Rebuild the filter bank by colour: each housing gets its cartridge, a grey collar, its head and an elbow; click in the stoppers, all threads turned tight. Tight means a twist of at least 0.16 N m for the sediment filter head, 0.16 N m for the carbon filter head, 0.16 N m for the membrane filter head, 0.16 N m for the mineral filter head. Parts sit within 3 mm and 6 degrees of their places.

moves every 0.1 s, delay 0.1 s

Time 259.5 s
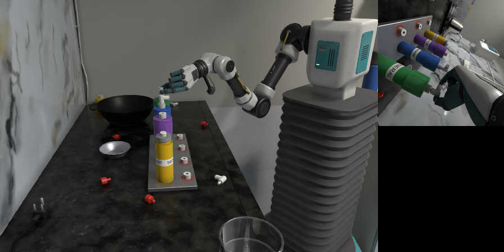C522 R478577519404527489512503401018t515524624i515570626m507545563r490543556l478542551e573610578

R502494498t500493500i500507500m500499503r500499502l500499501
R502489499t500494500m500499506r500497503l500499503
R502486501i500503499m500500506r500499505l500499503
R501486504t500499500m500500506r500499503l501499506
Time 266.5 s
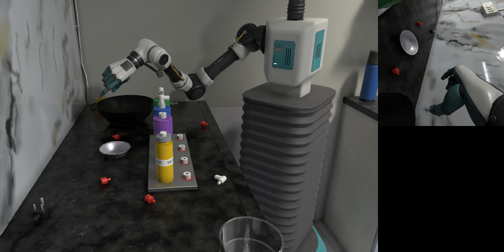C522 R422585541436576510472489404051t515502624i515592626m507544574r490541565l479539560e503595605

R471513560490533483500
R473512560490533485500
R475510562490534487500
R476508564489536489500
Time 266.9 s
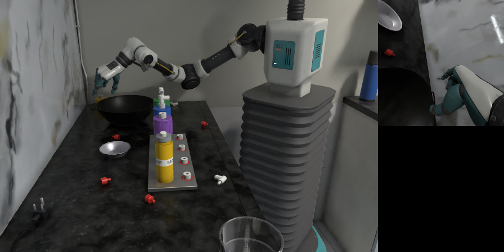C522 R410592564464591521433490427051t515502624i515592626m507544574r490541565l479539560e499586617

R477507564488537491500
R479505564488537493500
R480504566488538494500
R482502567488539496500
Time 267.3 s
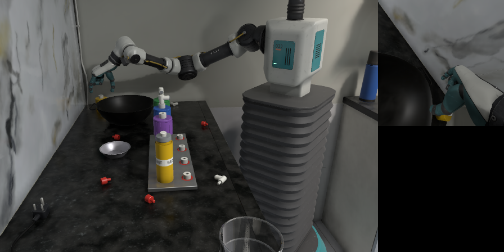C522 R401596590488598518405494470051t515502624i515592626m507544574r490541565l479539560e496578626

R484502566488539497500
R487503560490535499500
R490506550492529500500
R495511531496519500500
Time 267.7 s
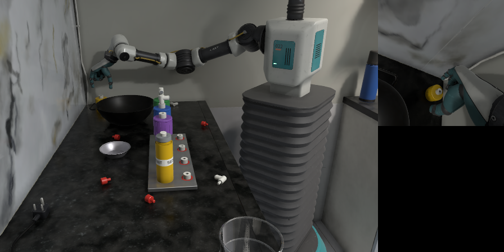C522 R394598615500600504402499522051t515502624i515592626m507544574r490541565l479539560e494571629

R499514513498509500500
R501511502
R502503500
hold
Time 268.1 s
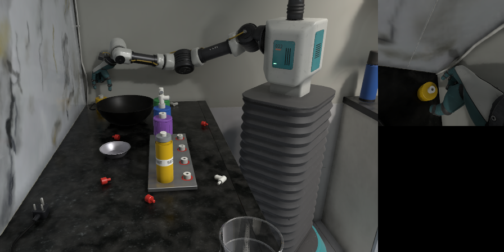C522 R391604623501600500408501539051t515502624i515592626m507544574r490541565l479539560e493571627

hold
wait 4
R503498499
hold
hold
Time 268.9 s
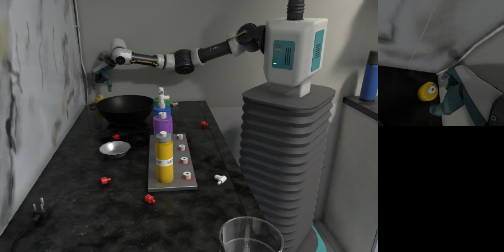C522 R391604623500600500408500538051t515502624i515592626m507544574r490541565l479539560e494572627

hold
R500505499t500503500i500499500
R498514498t500508500i500494500m500500499r500500499l500500499
R498522497t500503500i500499500m500500501r500500501l501500500
R498523498t500507500i500494500m500500499r500500499l500500499
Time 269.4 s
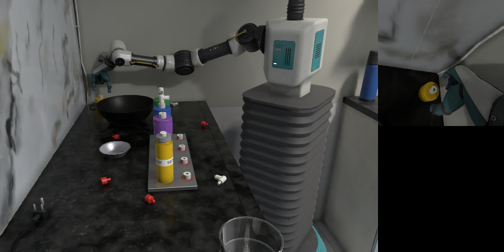C522 R391607622500600500408500539047t515505624i515590626m507544573r490541565l479539560e493573624

R500522499i500497500m500500501r500500501l500500501
R501516500
R502508500t500504500i500497500
R503501500i500497500
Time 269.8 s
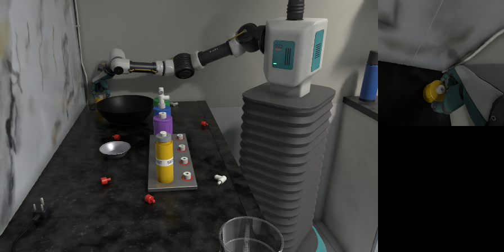C522 R390616622500600500408500538038t515511624i515585626m507544574r490541566l478539560e494576621

R503498500t500503500i500496500l500500499
Rt501500500i500500499
Rt501505500i501494500m500500499r500500499
Rt501511499i501489499m500500497r500500497l501500497
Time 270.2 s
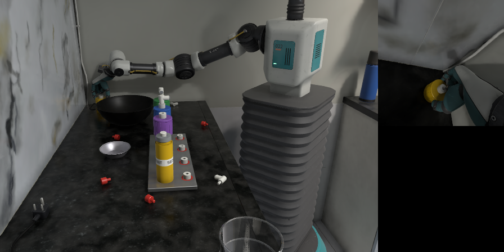C522 R390617622500600500408500538035t515513624i515583625m507544574r490541566l478539560e494576620

Rt500514498i501486499
R502493500m500500497r500500497
R503484499t500515498i501485498m500500497r500500497l501501498
R504471495500498501500t501515498m500500497l501501498
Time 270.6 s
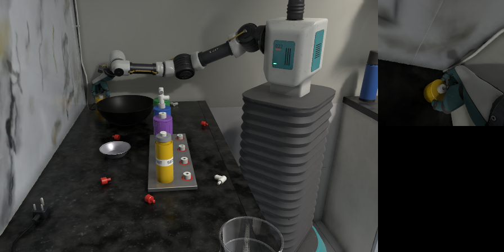C522 R390616622500600500408500538033t515515624i515582625m507544571r490540563l479539557e494576620

R507460489500495501500m500500497r500500497l500500498
R511453479500490500500m500500497l500500498
R516452466500484500500m500500497r500501497l500500498
R519455456500479500500
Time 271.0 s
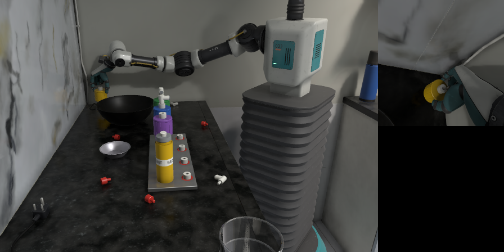C522 R391603618499600500405499532033t515514624i515581625m507544567r490540560l479540554e493573625

R521457450500476500500m500500497r500501498l500501498
R521460448500475499500
R521462447500474499500m500501498r499501498
R521465445499474500500
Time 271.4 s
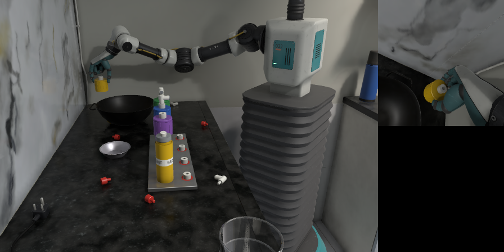C522 R399587599499600501400499502033t515514624i515581625m507544564r490541557l479541552e493570627

R522467444499473500500
R523471443500473500500
R523472441500472500500
R523475440500472500500
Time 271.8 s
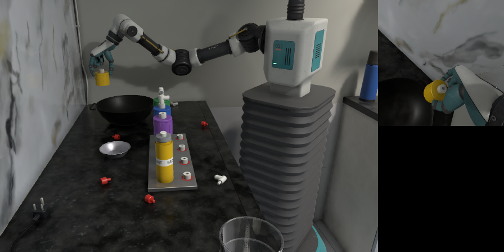C522 R407574577499600500406500466033t515514624i515581625m507545563r490542556l478541551e490571615

R523477440500472500500
R524481441500472500500
R524483439500471500500
R524487439500470500500
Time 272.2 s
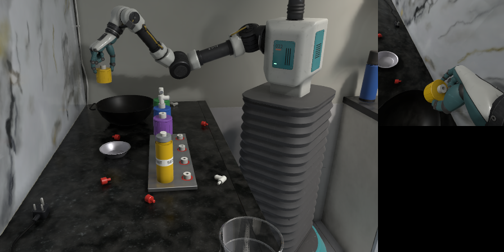C522 R417566554499600501426500433033t515514624i515581625m507545563r490542556l478541551e489569595

R524490438500471499500
R525495439500471499500
R525499439499471500500
R523503443499473500500
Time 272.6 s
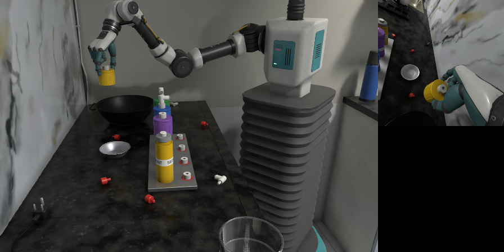C522 R426562529500600501459501409033t515514624i515581625m507545563r490542556l478541551e491563575

R521505449499476500500
R516505461500481501500
R512504472500486501500
R508502484500492500500
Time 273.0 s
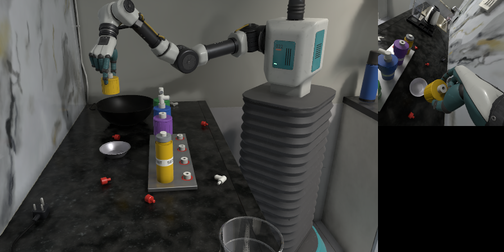C522 R434565508500600500491500400033t515514624i515581625m507545563r490542556l478541551e496556561

hold
hold
R502497501499500501500
hold
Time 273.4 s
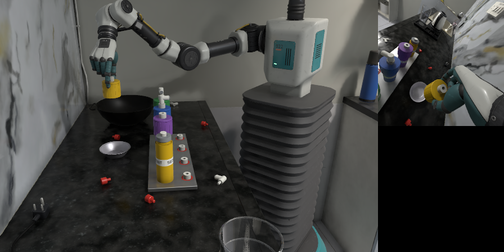C522 R436566504500600501499501400033t515514624i515581625m507545563r490542556l478541551e497554559

R502498500
hold
hold
B501503498
B502509496
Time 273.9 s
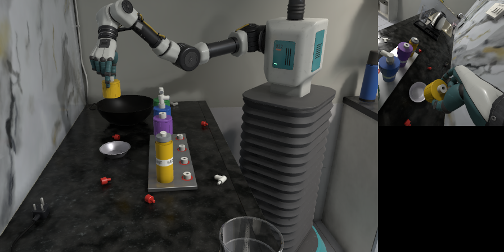C522 R436566504499600500499500400033t515514624i515581625m507545563r490542556l478541551e497554559

B504516492
B506523489
B508530485
B509536483
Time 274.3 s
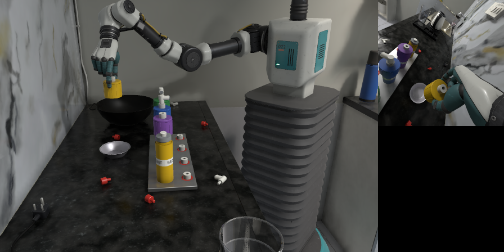C522 R438566503499600500497500400033t515514624i515581625m507545563r490542556l478541551e500554556

B510541480
B512547477
B514552474
B515556473
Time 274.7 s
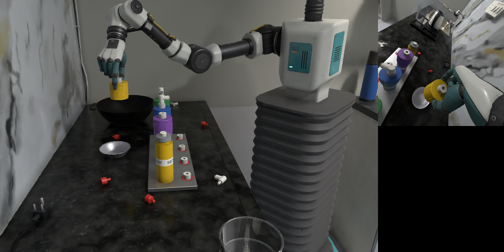C522 R444566499499600500491500400033t515514624i515581625m507545563r490542556l478541551e509554548

B516559471
B517564469
B518566467
B519569466
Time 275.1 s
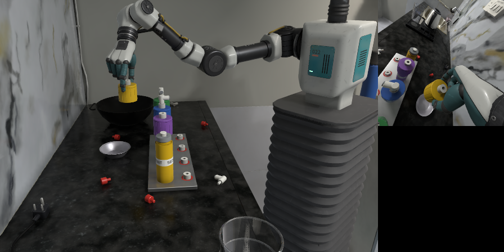C522 R453566492499600500482500402033t515514624i515581625m507545563r490542556l478541551e522554535

B520571465
B520572465
B520573464
B520572464
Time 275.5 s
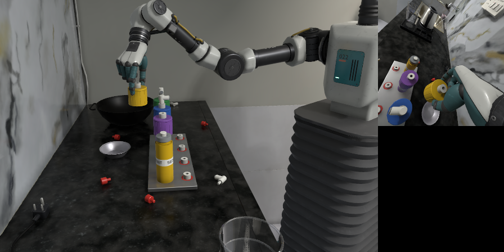C522 R463566482499600500473500404033t515514624i515581625m507545563r490542556l478541551e536554519

B520573464
B519570466
B518568466
B518565467
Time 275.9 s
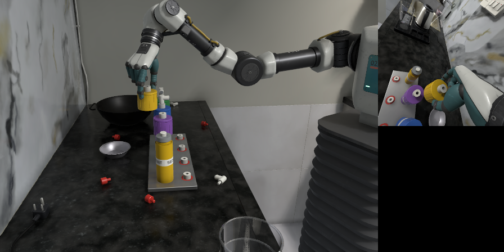C522 R472566472499600500463500407033t515514624i515581625m507545563r490542556l478541551e548554501

B517563469
B516559471
B514555473
B513551475
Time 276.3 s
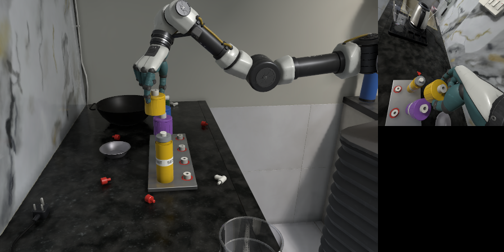C522 R478566462499600500454500411033t515514624i515581625m507545563r490542556l478541551e557554484

Rt503516498i501486499r500501500l500501499 B512545478
B511539481
B509533483
B507527486
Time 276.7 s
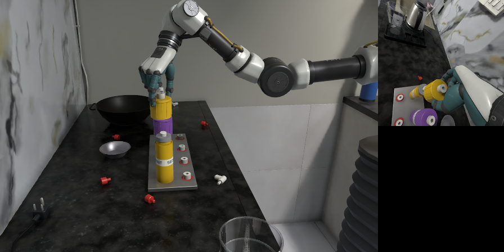C522 R483566454499600500448500414033t516515624i515582625m507545563r490543556l478542551e563554471

Rt500515498i501485499 B505522489
B503515493
B501508497
hold
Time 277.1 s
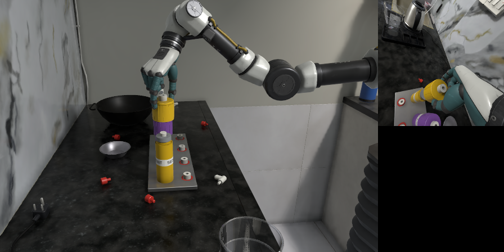C522 R485566451499600500445500416033t516515624i515582626m507545563r490543556l478542551e565554465

hold
hold
hold
hold
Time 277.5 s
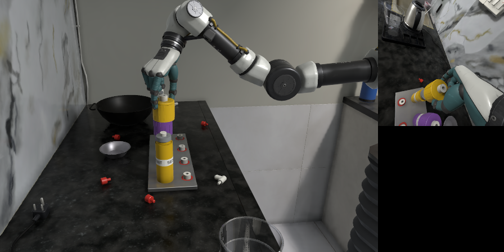C522 R485566451499600500445500416033t516515624i515582626m507545563r490543556l478542551e566554464

hold
hold
hold
hold
